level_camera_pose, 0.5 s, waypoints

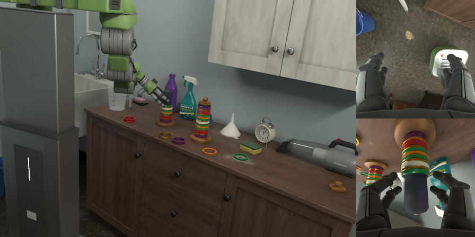R -34 501 1833, 76 65 9, -12 0 99, 75, tips 18 -46 147, 18 45 147, -18 41 146, -18 -41 147. L -726 588 1770, 0 100 0, 92 0 -39, 126, tips 18 74 147, 18 -74 147, -18 -74 147, -18 74 147. Base. Camera 646, 3 31 95, 100 -9 0
R492625708576565509488500599075t500500500i500500500m500500500r500500500 L318647693500600500592500461126t500500500i500500500m500500500r500500500 B500500500

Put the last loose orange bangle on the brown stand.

R479607706577564505494500600101t500488499i500514499m500517500r500483500
